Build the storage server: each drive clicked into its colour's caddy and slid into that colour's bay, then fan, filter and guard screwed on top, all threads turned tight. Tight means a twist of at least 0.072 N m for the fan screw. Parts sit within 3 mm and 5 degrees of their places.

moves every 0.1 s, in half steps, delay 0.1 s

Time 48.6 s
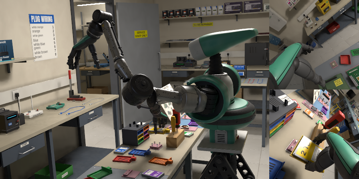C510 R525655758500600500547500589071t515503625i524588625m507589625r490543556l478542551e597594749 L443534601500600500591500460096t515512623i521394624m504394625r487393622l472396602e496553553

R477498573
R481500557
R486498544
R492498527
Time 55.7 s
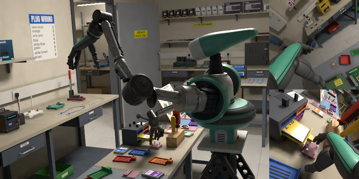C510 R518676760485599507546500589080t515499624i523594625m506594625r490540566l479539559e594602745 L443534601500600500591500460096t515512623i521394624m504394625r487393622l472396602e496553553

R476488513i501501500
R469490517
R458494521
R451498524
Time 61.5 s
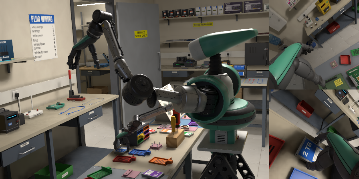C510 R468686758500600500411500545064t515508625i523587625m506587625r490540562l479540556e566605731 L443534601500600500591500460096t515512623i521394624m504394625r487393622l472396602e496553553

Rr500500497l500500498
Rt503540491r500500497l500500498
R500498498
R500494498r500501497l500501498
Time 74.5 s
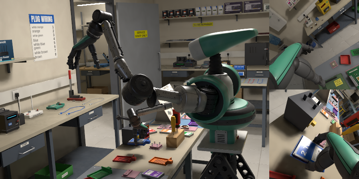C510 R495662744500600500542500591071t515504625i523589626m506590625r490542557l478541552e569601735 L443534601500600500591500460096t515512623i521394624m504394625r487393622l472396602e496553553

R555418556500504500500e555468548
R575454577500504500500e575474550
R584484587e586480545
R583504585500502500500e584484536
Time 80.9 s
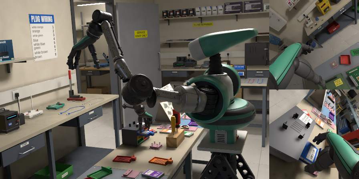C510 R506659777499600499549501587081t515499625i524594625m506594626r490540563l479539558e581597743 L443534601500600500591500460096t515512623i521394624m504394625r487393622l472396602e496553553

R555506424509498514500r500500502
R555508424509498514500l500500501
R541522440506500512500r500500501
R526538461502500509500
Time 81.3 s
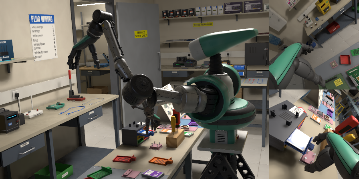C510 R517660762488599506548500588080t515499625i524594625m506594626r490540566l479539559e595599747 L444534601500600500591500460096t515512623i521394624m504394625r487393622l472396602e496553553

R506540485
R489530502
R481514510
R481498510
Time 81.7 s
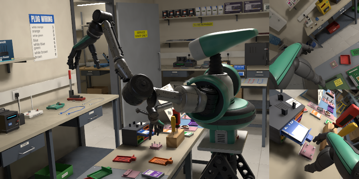C510 R517667759485599506548502588080t515499625i524594625m506594626r490540566l478539560e594601746 L443534601500600500591500460096t515512623i521394624m504394625r487393622l472396602e496553553

R477490511
R470490516
R462494522
R453496526i501500500e457496490
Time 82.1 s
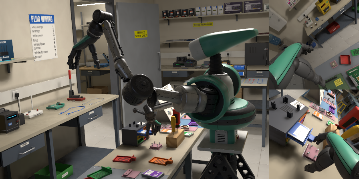C510 R512666762485599506548502588080t515499625i523594625m506594626r490540566l478539560e589602744 L444534601500600500591500460096t515512623i521394624m504394625r487393622l472396602e496553553

R455498526502500500500
R460498522
R470500516
R479500512
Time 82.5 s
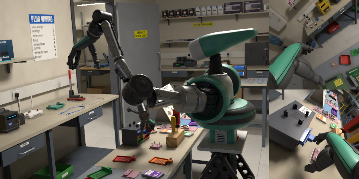C510 R503666767485599507548501588080t515499625i524595625m506594626r490540566l478539560e581601742 L443534601500600500591500460096t515512623i521394624m504394625r487393622l472396602e496553553

R488498506
hold
R500500500
hold
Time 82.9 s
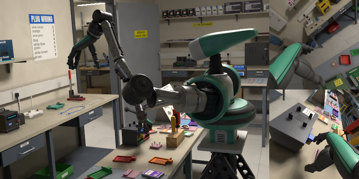C510 R501666768485599507548501588080t515499625i524595625m506594626r490540566l478539560e580602741 L444534601500600500591500460096t515512623i521394624m504394625r487393622l472396602e496553553

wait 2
R520496492499500498500t500503500i500497500m500497500
R540494485497500495500t501509501i500495501m500495500r500500499l500500499
R560504487496500491500t501524500i499488501m500488499r500500497l501500497
R572518490493500486500t502537495i499481499m500482497
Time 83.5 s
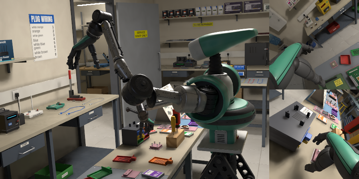C510 R506665766487599506548501588071t515505625i524591626m506591626r490540565l478539559e586601744 L443534601500600500591500460096t515512623i521394624m504394625r487393622l472396602e496553553

R570524492493502486500t500493499i500503499m500503500r500500501l500500501
R561522494493502486500t499480500l500500502
R548516495494500488500
R535512498496500491500r500500501e517494506
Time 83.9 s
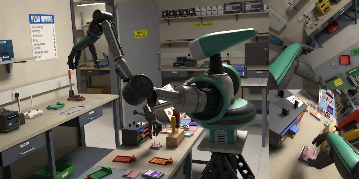C510 R521670765497600501549500587067t515508625i524590625m506590625r490540565l479539559e593601746 L444534601500600500591500460096t515512623i521394624m504394625r487393622l472396602e496553553

R519506498e507492504
R506502499499500498500
hold
R500500500
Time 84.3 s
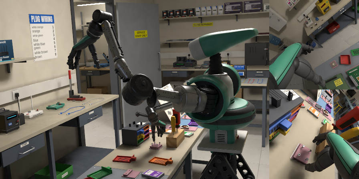C510 R525671765500600500549500587074t515502625i524591625m506591625r490540566l479539559e594600746 L444534601500600500591500460096t515512623i521394624m504394625r487393622l472396602e496553553

hold
hold
R493520503
R488542507500502500500
R488554507
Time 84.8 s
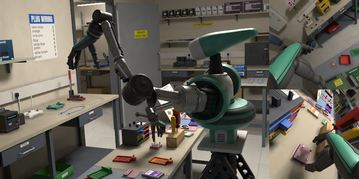C510 R524674765500600500549500587074t515502625i524591625m506591625r490540566l479539559e592602745 L444534601500600500591500460096t515512623i521394624m504394625r487393622l472396602e496553553

R491550504
R496540501
R500528500
R502514500
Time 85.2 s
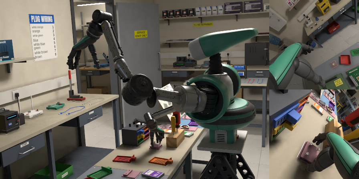C510 R522684766500600500549500587074t515502625i524591625m506591625r490540566l479539559e589606742 L443534601500600500591500460096t515512623i521394624m504394625r487393622l472396602e496553553

R500504500
hold
hold
hold
hold
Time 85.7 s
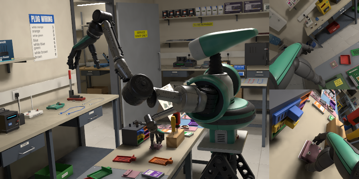C510 R522685766500600500549500587074t515502625i524591625m506591625r490540566l479539559e589606742 L443534601500600500591500460096t515512623i521394624m504394625r487393622l472396602e496553553

Rt500505500i500494500m500494500
Rt500510500i500488500m500489500
Rt500511500i500487500m500488500
Rt500510500i500499500m501500500
Rt500502500i500501500m500501500
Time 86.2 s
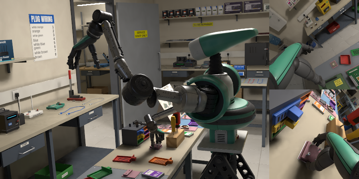C510 R522685766500600500549500587057t515510625i524581625m506582626r490540566l479539559e589606742 L444534601500600500591500460096t515512623i521394624m504394625r487393622l472396602e496553553

Rt501508500i499497500m500497499r500501498l500500498
Rt501513499i499491500m500491498r500500497l501500497
Rr500500497
Rt501516498i500489499m500490498r500500497l501501497
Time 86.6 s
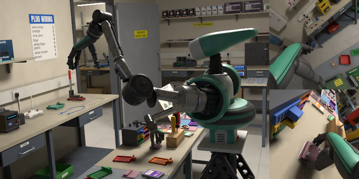C510 R522685766500600500549500587056t515512625i523582626m506582625r490540563l479539557e589606742 L443534601500600500591500460096t515512623i521394624m504394625r487393622l472396602e496553553

Rt501517498r500500497
Rr500500497l500500498
Rr500500497l500500498
R500498500
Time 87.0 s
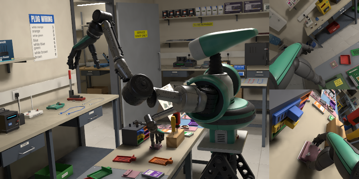C510 R522685766500600500549500587055t515511625i524581625m507581625r490540560l479540554e589606742 L443534601500600500591500460096t515512623i521394624m504394625r487393622l472396602e496553553

R500496500r500501497l500501498
hold
R500494500
Rm499491499r499501499l500501499
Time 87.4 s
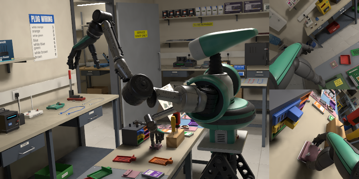C510 R522685766500600500549500587055t515511625i524581625m507581625r490541557l479541552e589606742 L443534601500600500591500460096t515512623i521394624m504394625r487393622l472396602e496553553

hold
hold
R504498491r500502499
R509498479
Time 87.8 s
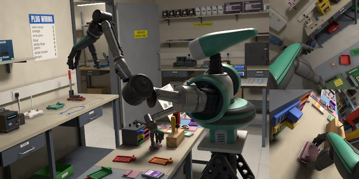C510 R522684766500600500549500587055t515511625i524581625m506581625r490542556l478541551e590606742 L443534601500600500591500460096t515512623i521394624m504394625r487393622l472396602e496553553

R511498472
R510498467
R512498468
R511498470
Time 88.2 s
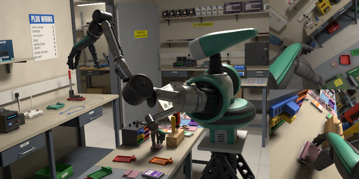C510 R524684760500600500549500587055t515511625i524581625m506581625r490543556l478542551e592607743 L443534601500600500591500460096t515512623i521394624m504394625r487393622l472396602e496553553

R507502479
R505504489
R503504495
hold
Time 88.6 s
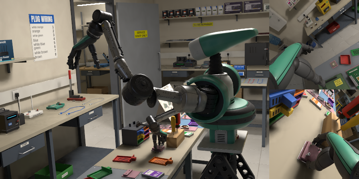C510 R526685756500600500549500587055t515511625i524581625m506581625r490543556l478542551e593607742 L443534601500600500591500460096t515512623i521394624m504394625r487393622l472396602e496553553

hold
hold
Rt501509499i499495499m500496499
R500500500t499500500i500499500m500499500
Rt500499500i500501500m500501500
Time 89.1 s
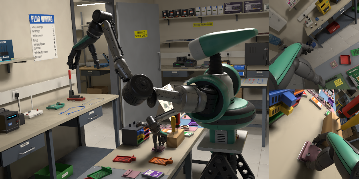C510 R526685756500600500549500587057t515510625i524581625m506581625r490543556l478542551e593607742 L443534601500600500591500460096t515512623i521394624m504394625r487393622l472396602e496553553

Rt500499500i500502500m500502500
Rt500499500i500503500m500503500
Rt500498500i500503500m500503500
Rt500492500i500509500m500509500r500498504l500499501
Rt500491500i500510500m500510500r500499503l501498505
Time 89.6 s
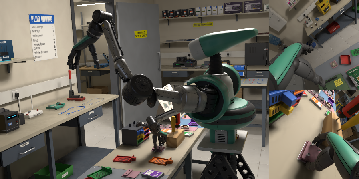C510 R526685756500600500549500587066t515506625i524587625m506587625r490543557l478541551e593607742 L443534601500600500591500460096t515512623i521394624m504394625r487393622l472396602e496553553

Rt500494500i500507500m500507500r500498507l500499504
Rr500500504l500499503
R500488500r500500504l500500502
R500466500r500500502e504482511
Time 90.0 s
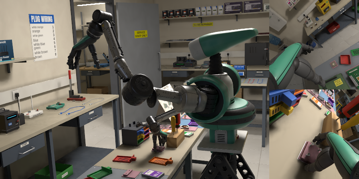C510 R526684756500600500549500587079t515500625i524593625m506593625r490541563l478540556e593607742 L443534601500600500591500460096t515512623i521394624m504394625r487393622l472396602e496553553

R500442500500492500500r500500502l501500502e512470519
R500426498500478500500
R500414498500460500500r500500501l500500502
R500406500498446500500r500499501l500500502
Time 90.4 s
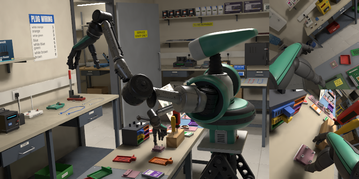C510 R526670755500600500535500594079t515500625i524593625m506593625r490541565l479540558e598600747 L443534601500600500591500460096t515512623i521394624m504394625r487393622l472396602e496553553

R500404500498440500500
R502408500500442500500r500499501
R500416500500446500500
R500426500500454500500
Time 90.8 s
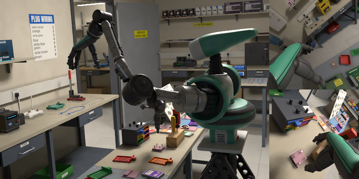C510 R526650756500600500494500600079t515500625i524593625m506593625r490540566l478539559e610589751 L444534601500600500591500460096t515512623i521394624m504394625r487393622l472396602e496553553

R500440500500462500500
R500452500500468500500
R500466500500478500500
R500484500
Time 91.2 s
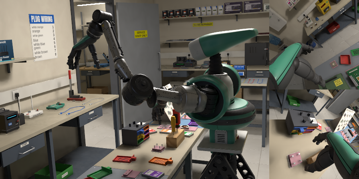C510 R526640756500600500471500596079t515500625i524593625m506593625r490540566l478539559e617583752 L444534601500600500591500460096t515512623i521394624m504394625r487393622l472396602e496553553

hold
hold
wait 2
B500498501
B500493503
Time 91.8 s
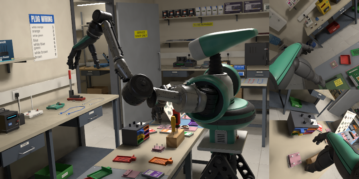C510 R526639756500600500470500595079t515500625i524593625m506593625r490540566l478539559e617582752 L443534601500600500591500460096t515512623i521394624m504394625r487393622l472396602e497553553

B500486506
B500478510
B500471513
B500464515
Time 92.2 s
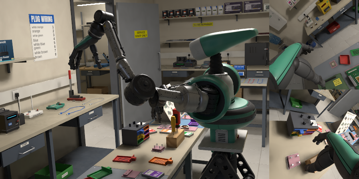C510 R525639760500600501468499595079t515500625i524593625m506593625r490540566l478539559e617582760 L446534603500600501592500462096t515512623i521394624m504394625r487393622l472396602e502553558

B500459518
B500454521
B500450522
B500446523
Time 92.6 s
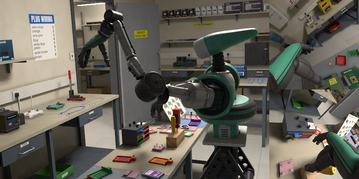C510 R526639773500600500463500593079t515500625i524593625m506593625r490540566l478539559e617582779 L455534613500600500594500467096t515512623i521394624m504394625r487393622l472396602e514553571

B500444524
B500443525
B500443525
B501445525
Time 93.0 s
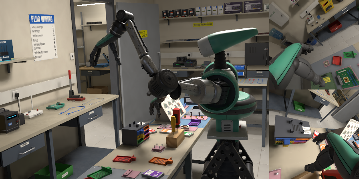C510 R525639790500600500456500590079t515500625i524593625m506593625r490540566l478539559e615582803 L466534626500600500596500473096t515512623i521394624m504394625r487393622l472396602e527553588

B501447524
B500450522
B500454520
B500460518
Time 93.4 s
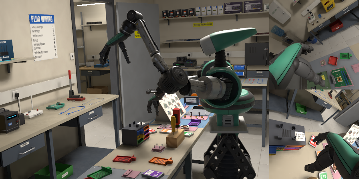C510 R522640806500600500450500587079t515500625i524593625m506593625r490540566l478539559e612582824 L475534638500600500598500480096t515512623i521394624m504394625r487393622l472396602e538553603

B500465515
B499472512
B500479509
B500487506
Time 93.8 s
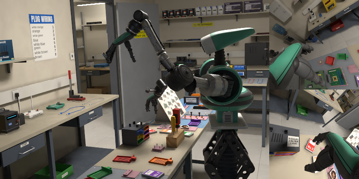C510 R521640816500600500447500585079t515500625i524593625m506593625r490540566l478539559e609582836 L481534646500600500599500484096t515512623i521394624m504394625r487393622l472396602e544553613

B500494503
hold
hold
hold
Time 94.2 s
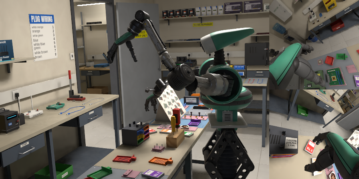C510 R520640817500600500446500584079t515500625i524593625m506593625r490540566l478539559e609582838 L481534647500600500599500485096t515512623i521394624m504394625r487393622l472396602e545553614

hold
hold
hold
hold
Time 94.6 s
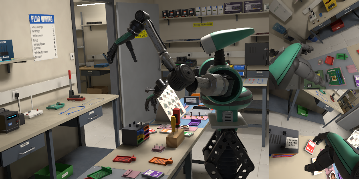C510 R520639817500600500446500584079t515500625i524593625m506593625r490540566l478539559e609582838 L481534647500600500599500485096t515512623i521394624m504394625r487393622l472396602e545553614

hold
R498506508500488500500
R497516522500474500500
R496526534500462500500
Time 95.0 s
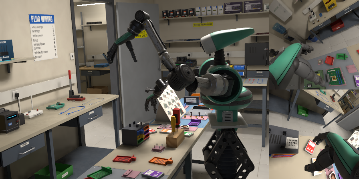C510 R520640818500600500441500581079t515500625i524593625m506593625r490540566l478539559e611581838 L481534646500600500599500485096t515512623i521394624m504394625r487393622l472396602e545553614

R495530540500454500500
R493536546500446500500
R493540550500440500500
R492542552500438500500
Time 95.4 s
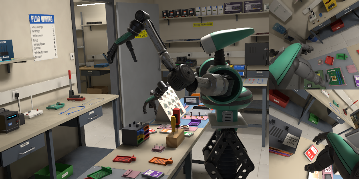C510 R518647827500600500417500556079t515500625i524593625m506593625r490540566l478539559e619577839 L481534647500600500599500485096t515512623i521394624m504394625r487393622l472396602e545553614

R490540551500440500500
R492532543500452502500
R494524534500462502500
R496520526500468500500
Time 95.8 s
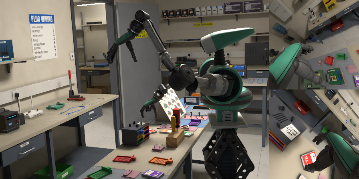C510 R516655836500600500402500520079t515500625i524593625m506593625r490540566l478539559e620577839 L481534647500600500599500485096t515512623i521394624m504394625r487393622l472396602e545553614

R497520524500470500500
R496520526502470500500
R496520526502470500500
R494518525500470500500
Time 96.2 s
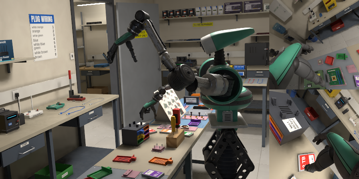C510 R515660842500600500400500498079t515500625i524593625m506593625r490540566l478539559e617580838 L481534646500600500599500485096t515512623i521394624m504394625r487393622l472396602e545553614

R496520526500468500500
R495524532500462500500
R494528536500456500500
R492526533500458500500
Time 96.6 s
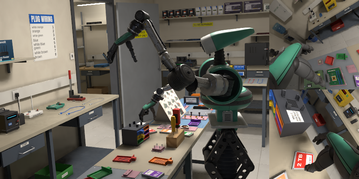C510 R514664848501600500404500473079t515500625i524593625m506593625r490540566l478539559e611586837 L481534647500600500599500485096t515512623i521394624m504394625r487393622l472396602e545553614

R494524527501464502500
R497518522502472500500
R498512516502480500500
R498504508500488500500
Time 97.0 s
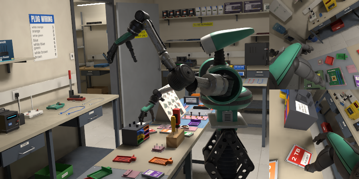C510 R513669853500600500413500451079t515500625i524593625m506593625r490540566l478539559e603592834 L481534647500600500599500485096t515512623i521394624m504394625r487393622l472396602e545553614

hold
hold
hold
R507518496
